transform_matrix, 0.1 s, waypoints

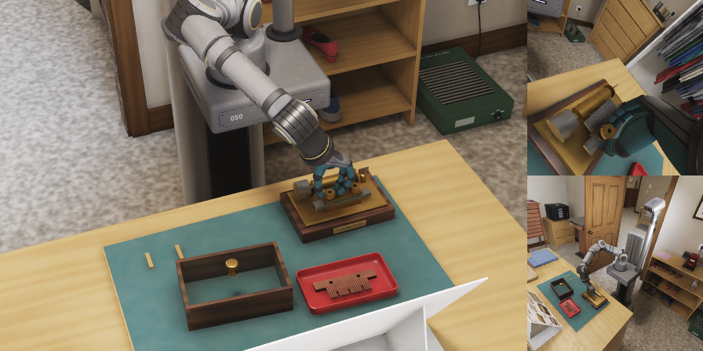R 519 38 97, 3 -14 -99, -12 98 -14, 29, tips 12 19 105, 20 60 105, 6 60 106. Base. Camera 1693 -472 1221, -73 23 -65, 33 94 -3
matrix: -0.992 -0.121 0.027 0.519 -0.124 0.982 -0.141 0.038 -0.009 -0.143 -0.990 0.097; gripper: 0.029; thumb: 0.012 0.019 0.105; index: 0.020 0.060 0.105; middle: 0.006 0.060 0.106
base: 0.000 0.000 0.000

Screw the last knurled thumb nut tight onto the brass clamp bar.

matrix: -0.483 -0.870 0.101 0.519 -0.876 0.479 -0.063 0.038 0.006 -0.119 -0.993 0.094; gripper: 0.028; thumb: 0.012 0.020 0.105; index: 0.020 0.058 0.105; middle: 0.006 0.058 0.106
